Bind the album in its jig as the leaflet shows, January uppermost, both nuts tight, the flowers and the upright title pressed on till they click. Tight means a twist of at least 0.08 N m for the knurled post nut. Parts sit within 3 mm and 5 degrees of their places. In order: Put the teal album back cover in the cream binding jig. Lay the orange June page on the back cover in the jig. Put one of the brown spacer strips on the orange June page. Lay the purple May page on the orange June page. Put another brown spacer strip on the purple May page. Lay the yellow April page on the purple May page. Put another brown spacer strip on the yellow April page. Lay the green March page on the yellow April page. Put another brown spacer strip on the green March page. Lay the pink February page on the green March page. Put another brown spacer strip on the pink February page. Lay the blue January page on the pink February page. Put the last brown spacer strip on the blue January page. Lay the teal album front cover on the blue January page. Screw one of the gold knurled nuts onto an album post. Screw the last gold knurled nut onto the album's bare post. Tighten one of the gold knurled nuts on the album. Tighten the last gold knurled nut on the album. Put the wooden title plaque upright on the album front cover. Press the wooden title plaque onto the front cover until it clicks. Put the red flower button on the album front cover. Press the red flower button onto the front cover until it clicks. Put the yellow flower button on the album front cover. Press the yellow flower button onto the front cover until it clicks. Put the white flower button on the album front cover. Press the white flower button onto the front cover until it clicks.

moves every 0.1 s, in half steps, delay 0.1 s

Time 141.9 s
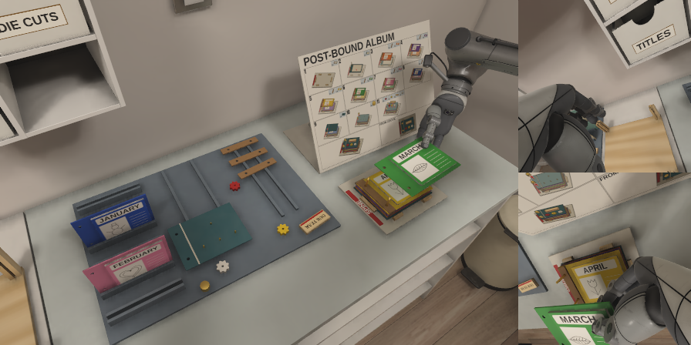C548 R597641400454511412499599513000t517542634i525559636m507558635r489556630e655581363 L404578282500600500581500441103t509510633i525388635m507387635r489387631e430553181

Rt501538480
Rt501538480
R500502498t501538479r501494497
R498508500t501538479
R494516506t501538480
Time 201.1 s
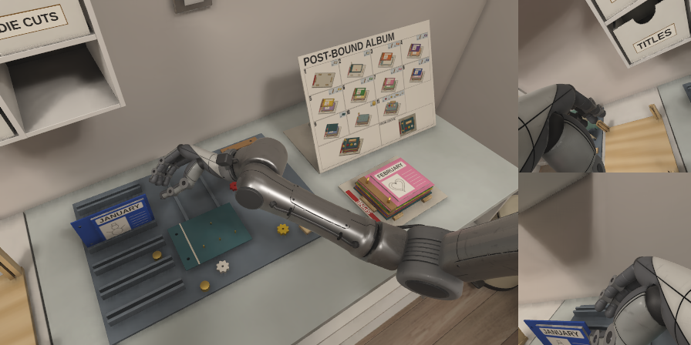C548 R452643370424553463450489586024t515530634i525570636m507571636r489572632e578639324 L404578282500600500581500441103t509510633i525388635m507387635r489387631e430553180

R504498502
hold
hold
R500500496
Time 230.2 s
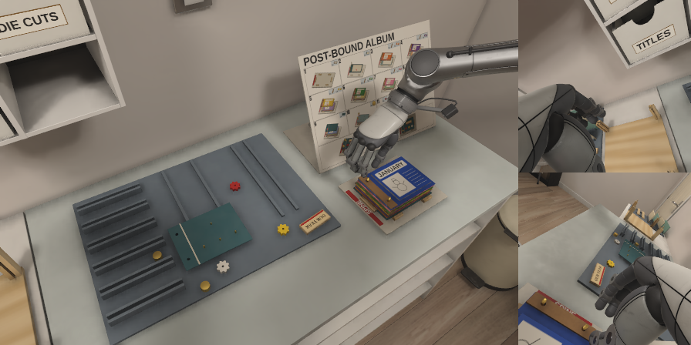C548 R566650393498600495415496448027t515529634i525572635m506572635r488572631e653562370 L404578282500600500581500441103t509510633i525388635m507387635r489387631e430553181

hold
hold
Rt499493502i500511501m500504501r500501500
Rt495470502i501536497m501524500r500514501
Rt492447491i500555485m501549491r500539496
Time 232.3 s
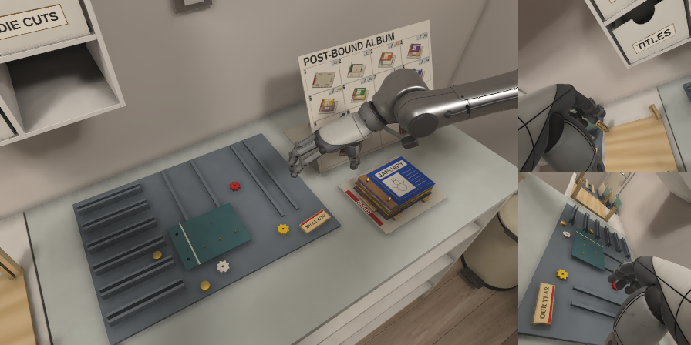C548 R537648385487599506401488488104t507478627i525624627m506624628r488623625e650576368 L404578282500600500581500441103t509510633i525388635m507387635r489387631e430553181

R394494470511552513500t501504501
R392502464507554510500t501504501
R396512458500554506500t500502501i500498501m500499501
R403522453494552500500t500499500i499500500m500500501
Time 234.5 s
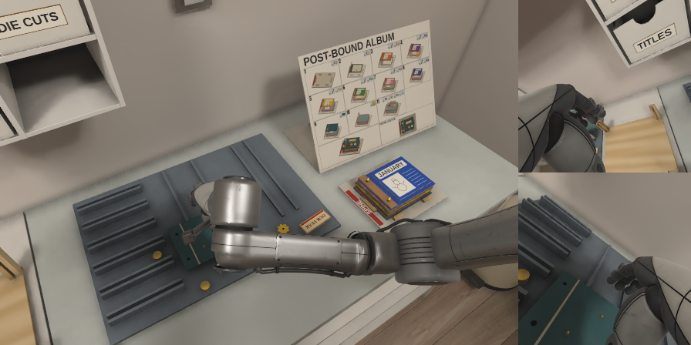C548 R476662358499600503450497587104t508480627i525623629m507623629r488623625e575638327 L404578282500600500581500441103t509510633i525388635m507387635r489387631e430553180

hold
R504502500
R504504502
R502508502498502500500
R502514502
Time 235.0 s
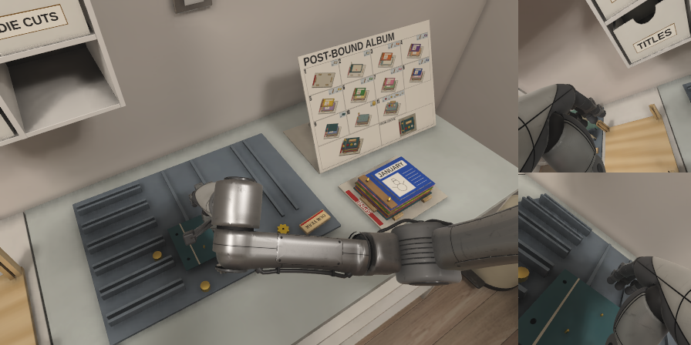C548 R477663359499600503450497587104t508480627i525623629m507623629r488623625e575638327 L404578282500600500581500441103t509510633i525388635m507387635r489387631e430553180

R502516500
R502518500
R502518500
R504516500
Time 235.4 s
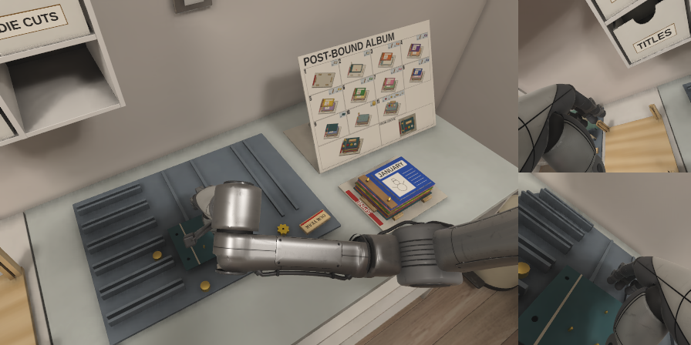C548 R477667359499600502451498587104t508480627i525623629m507623629r488623625e575638326 L404578282500600500581500441103t509510633i525388635m507387635r489387631e430553180

R504514500
R502512502
R502508500
R502502500
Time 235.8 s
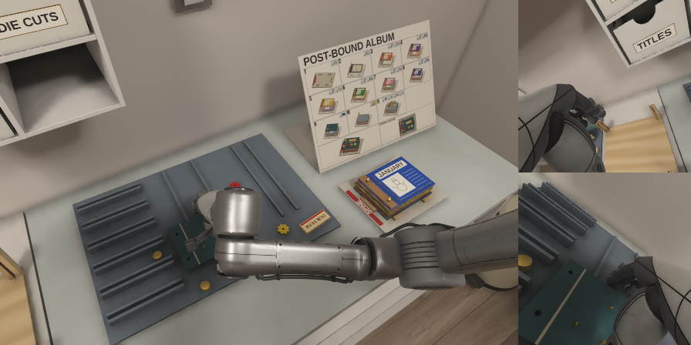C548 R477670359499600502451498587104t508480627i525623629m507623629r488623625e576639326 L404578282500600500581500441103t509510633i525388635m507387635r489387631e430553180

R502500500
Rt500502501i500498501m500498501r500498501
Rt501505503i500494503m500495503r500495503
hold
Ri500496503m500494503r500495503
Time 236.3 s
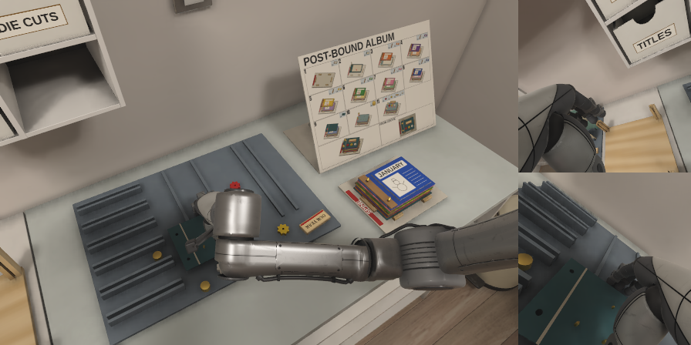C548 R477671359499600502451498587104t508481628i525620630m507622630r488621627e576639326 L404578282500600500581500441103t509510633i525388635m507387635r489387631e430553180

Rt500500499i500497502m500493503r500495503
Rt500499499i500495503r500495503
Rt500502501i500494503m500493503r500495502
Rt500504503i500494502m500493503r500495501
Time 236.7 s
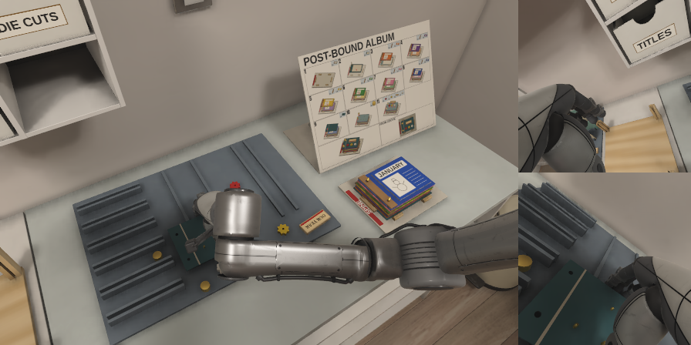C548 R477670359499600502451497587104t508483628i525616633m507620633r488615631e576639326 L404578281500600500581500441103t509510633i525388635m507387635r489387631e430553180

Rt500500501i500499500m500492502r500495500
Rt500500499m500491502r500501500
Ri500501500
Ri500501500
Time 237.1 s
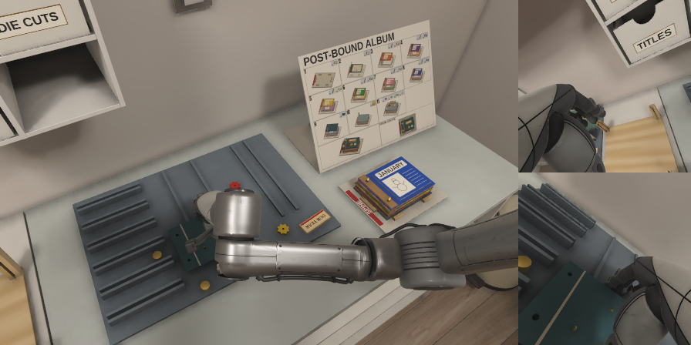C548 R476670359498600503451497587104t508481629i525613634m507618634r488612631e576639326 L404578281500600500581500441103t509510633i525388635m507387635r489387631e430553180

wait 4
Rt500503501i500496501m500496500
Rt500508502i500493502m500495500r500499500
Rt500508502m500494501
R504502500t499507502
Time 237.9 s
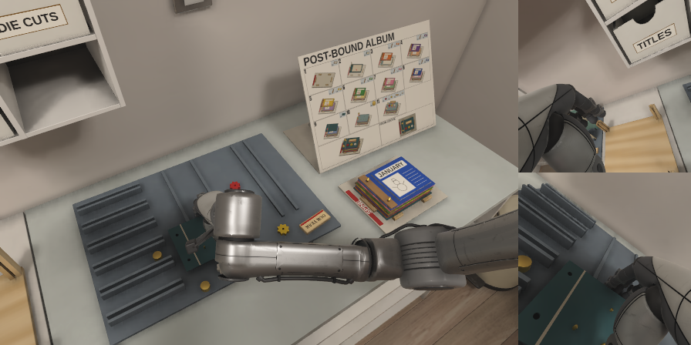C548 R477670359498600503451497587104t508484629i525613634m507617633r488613631e576639326 L404578281500600500581500441103t509510633i525388635m507387635r489387631e430553180

R504502500t499505501i500494502r500498500
R504498500t499504501i499493502
R504492500t499504500
R504482500t499504501i499492503
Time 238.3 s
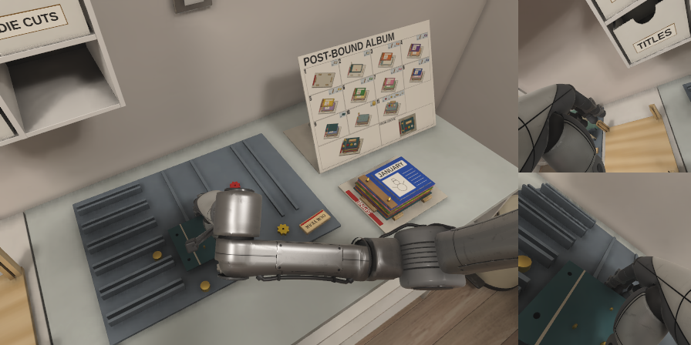C548 R477670359499600502451497587104t508485630i525614634m507614634r488614631e576639326 L404578282500600500581500441103t509510633i525388635m507387635r489387631e430553180

R502474500t499504501m500499500r500499500
R502468500t499505501r500496501
R502466500t499505501e489492513
R502472500t498505501
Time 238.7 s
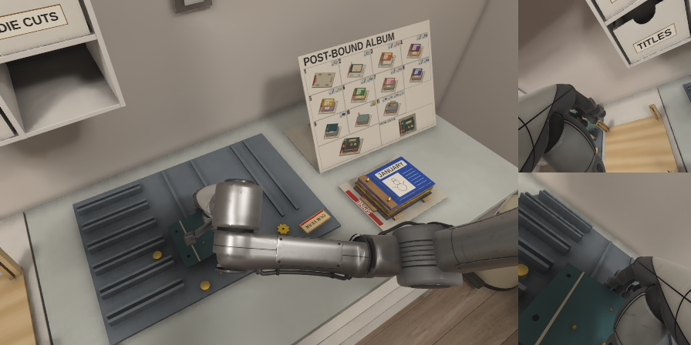C548 R477664359499600502451498587104t508485629i525613635m507614634r488613631e575638326 L404578282500600500581500441103t509510633i525388635m507387635r489387631e430553180

R502480500t498505501i500493502
Rt498505501
R502496500t498505501i500494502
Rt498505501
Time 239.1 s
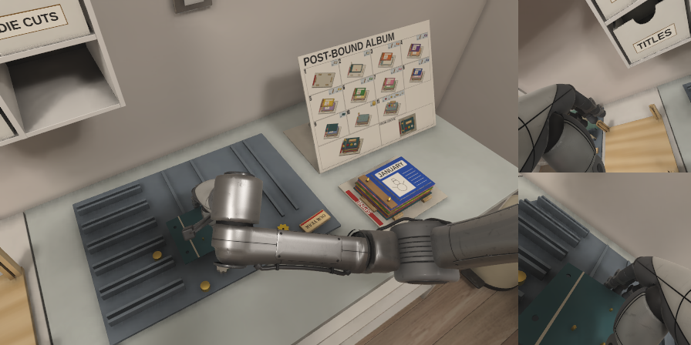C548 R477661359499600502451498587104t508484630i525613635m507613634r489613631e574637328 L404578282500600500581500441103t509510633i525388635m507387635r489387631e430553180

Rt498505500
R504498500t498505500
R514496505t498505501
R531492512t498505501
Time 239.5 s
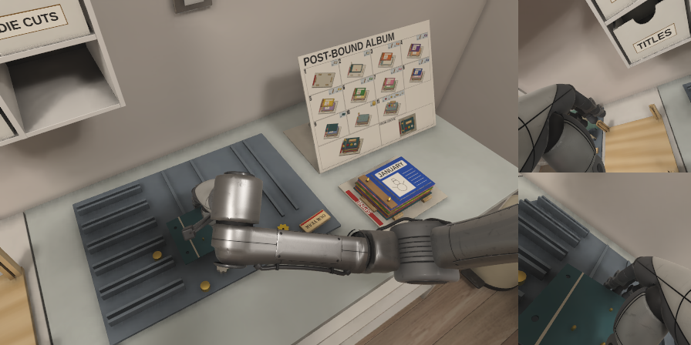C548 R477661359499600502451498587104t508484629i525613635m507613634r489613631e574637328 L404578282500600500581500441103t509510633i525388635m507387635r489387631e430553180

R555486523498500500500t498505501
R576484532t498505501
R594480539496502500500t498505501r500496501e575502522
R609476546t498505501
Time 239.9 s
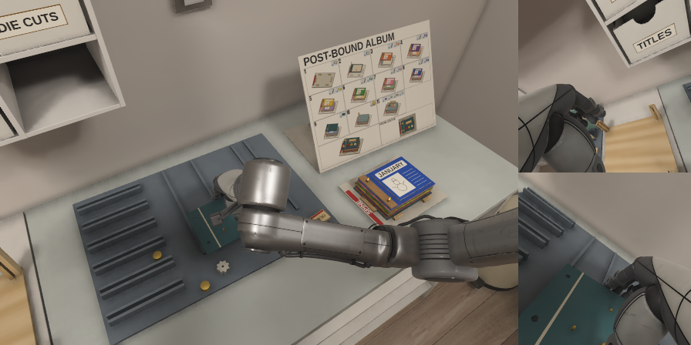C548 R490658364499600501451499587104t508484629i525613635m507613634r489613631e583638329 L404578282500600500581500441103t509510633i525388635m507387635r489387631e430553180

R613476548496502500500t498505501i499494502
R613476548t498504501
R611474546498502500500t498505501
R613474546496502500500t498505500m500499500e593478517
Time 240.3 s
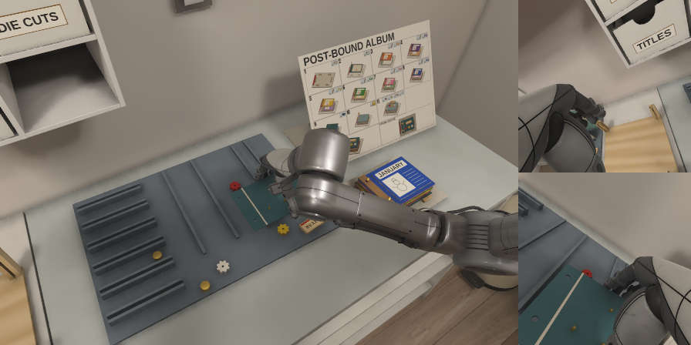C548 R514653375498600498452500588104t508484629i525612635m507613634r488612631e604638333 L404578282500600500581500441103t509510633i525388635m507387635r489387631e430553180

R613478544t498505500i500495501
R614484542t498505501
R616490538500498500500t498505501
R616494534t499506502r500498501
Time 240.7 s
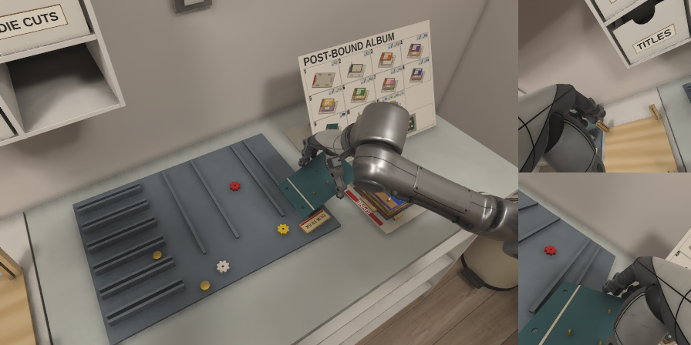C548 R539649384497600497452502588104t508485629i524605637m507613634r488613631e626633334 L404578282500600500581500441103t509510633i525388635m507387635r489387631e430553180

R618500530502498502500t499505501i500503499m500499500
R620504527502498502500t499505501r501499500
R620506525502496502500t499504501m500499501r501497501
R618506526504496502500t499505501i500503499m500498501r501497501
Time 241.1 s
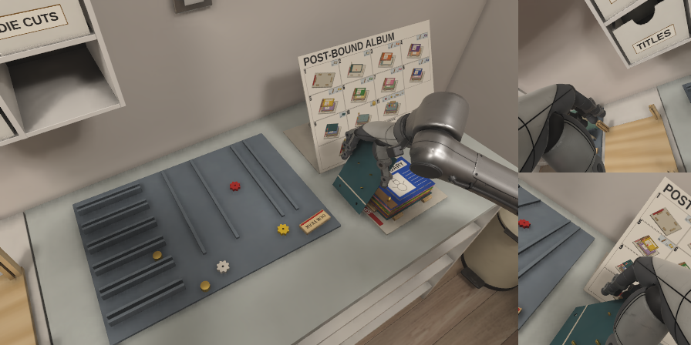C548 R565649391496600497450500587103t509488630i524602638m507612634r488616630e650624327 L404578282500600500581500441103t509510633i525388635m507387635r489387631e430553181

R607506522504498502500t499505501r500497501
R593504519502498502500t499504501r500496501
R571504514502498502500t499502501i501504499r500498500
R551502511t499501501
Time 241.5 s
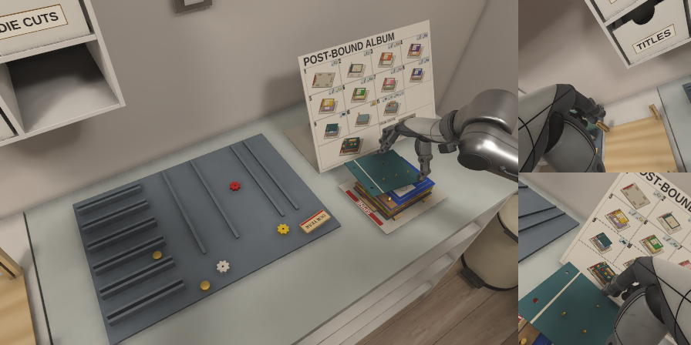C548 R587651396494600499448498585097t509492632i524601638m507610635r488613631e667614317 L404578282500600500581500441103t509510633i525388635m507387635r489387631e430553181

R528500504t499495500i501509498m500497500r500497500
R508500500500500500500t500498501i500506498m500495500r500495500
Rt500503501i500504498m500495500r500495500
Rt501508501i500502499m500495500r500495500
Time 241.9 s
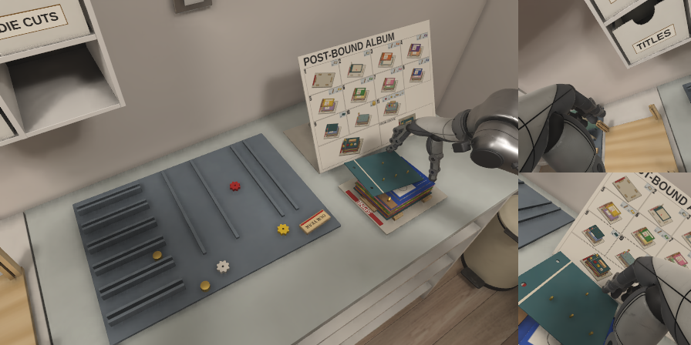C548 R592651397494600499447497585100t509490633i524605637m507606635r489608631e671610314 L404578282500600500581500441103t509510633i525388635m507387635r489387631e430553181

Rt501507501m500495500r500495500
Rt501506500m500495500r500495500
Rt501505500i501509497m500495500r500495500
Rt501505500m500495500r500495500
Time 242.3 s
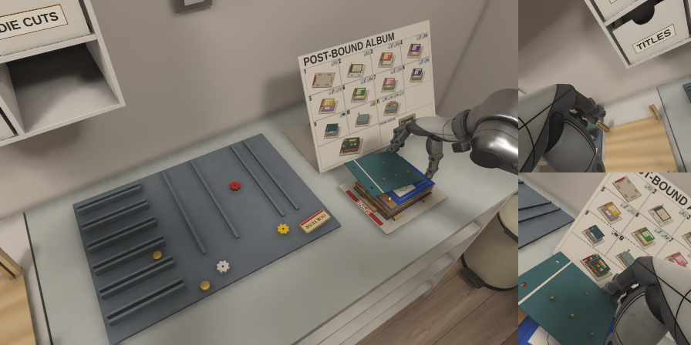C548 R592651397494600499447497585086t510499634i524603637m507600635r489602631e671610314 L404578282500600500581500441103t509510633i525388635m507387635r489387631e430553181

Rt501505500m500495500r500495500
Rt501505500m500495500r500495500
Rt501505500m500495500r500495500
Rt501505500m500495500r500495500
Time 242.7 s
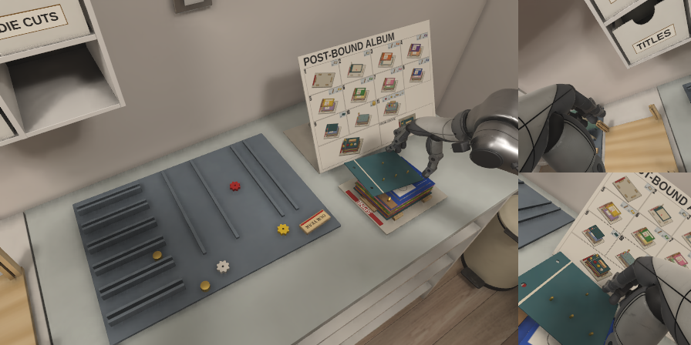C548 R592651397494600499447497585079t511506634i525607636m507593635r489595631e671610314 L404578282500600500581500441103t509510633i525388635m507387635r489387631e430553181

Rt501505500m500495500r500495500
Rt501505500m500495500r500495500
Rt501505500m500495500r500495500
Rt501505500m500495500r500495500
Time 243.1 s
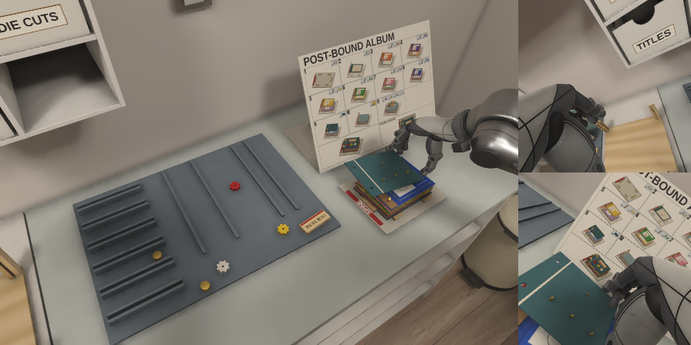C548 R592651397494600499447497585069t512512634i525607636m507587635r489589631e671610314 L404578282500600500581500441103t509510633i525388635m507387635r489387631e430553181

Rm500495500r500495500
Rt501504501m500495500r500495500
Rm500495500r500495500
Rt500503500m500495500r500495500
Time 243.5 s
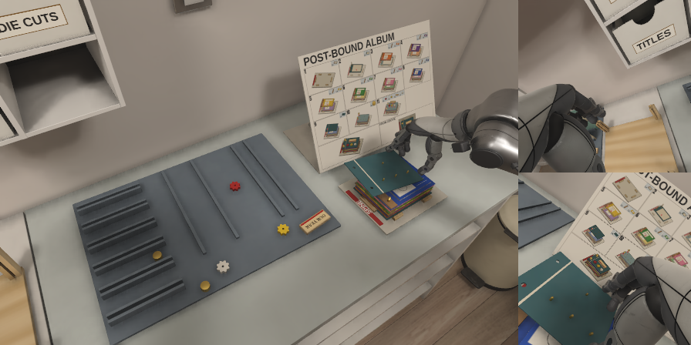C548 R592651397494600499447497585061t513517634i525607636m507580635r489583631e671610314 L404578282500600500581500441103t509510633i525388635m507387635r489387631e430553181

Rt501503500m500495500r500495500
Rt501503500m500495500r500495500
Rt501503500m500495500r500495500
Rt501503500m500495500r500495500
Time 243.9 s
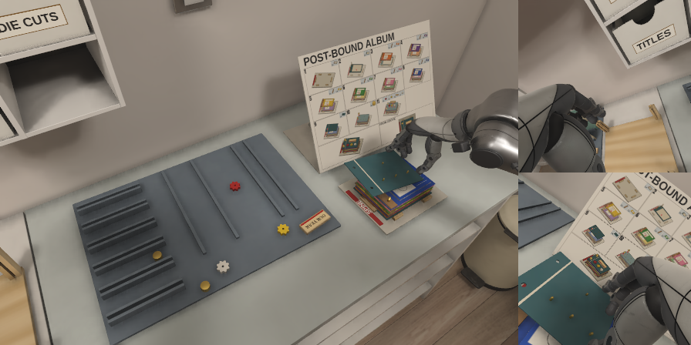C548 R592651397494600499447497585054t514520634i525607636m507574635r489576631e671610314 L404578282500600500581500441103t509510633i525388635m507387635r489387631e430553181

Rt501504500m500495500r500495500
Rm500495500r500495500
Rt501504500m500495500r500495500
Rt501504500m500495500r500495500
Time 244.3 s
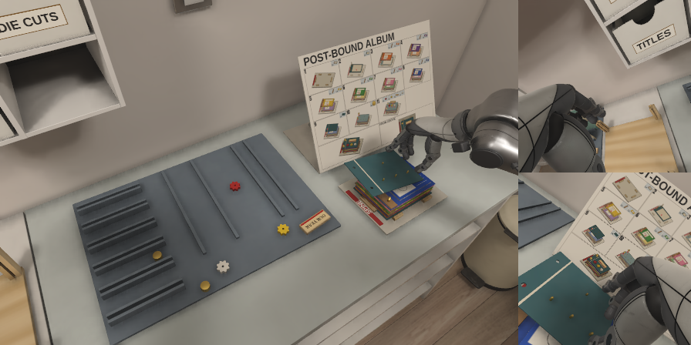C548 R592651397494600499447497585047t514524634i525607636m507567635r489569631e671610314 L404578282500600500581500441103t509510633i525388635m507387635r489387631e430553181

Rt501504500m500495500r500495500
Rt501504500m500495500r500495500
Rt501504500m500495500r500495500
Rt501504500m500495500r500495500
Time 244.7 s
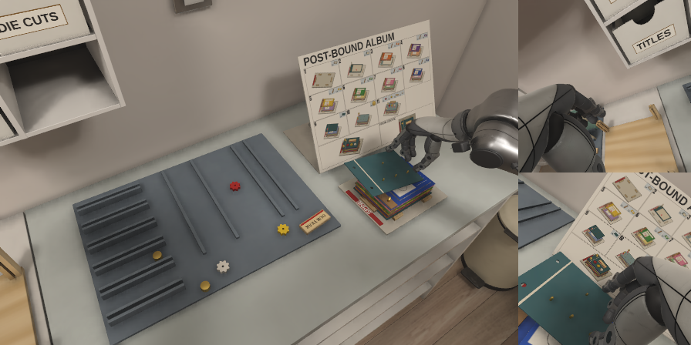C548 R592651397494600499447497585039t515529634i525607636m507561636r489563631e671610314 L404578282500600500581500441103t509510633i525388635m507387635r489387631e430553181

Rt501504500m500495500r500495500
Rr500495500
Rt501504500
hold
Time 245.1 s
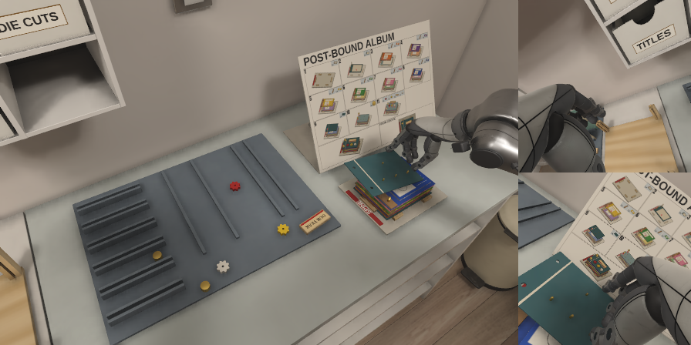C548 R592651397494600499447497585031t516534634i525607636m507555636r489557631e671610314 L404578282500600500581500441103t509510633i525388635m507387635r489387631e430553181

Rt501504500
Rt501504500
hold
Rt501503500
